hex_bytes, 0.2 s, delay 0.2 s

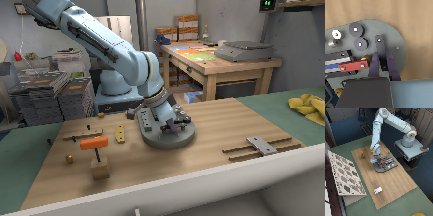R 15 287 474, 40 91 8, 22 -1 -97, 15. Camera 349, -2 44 90, 100 4 0

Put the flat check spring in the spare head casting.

7FF8028037FD7E97FEFFA
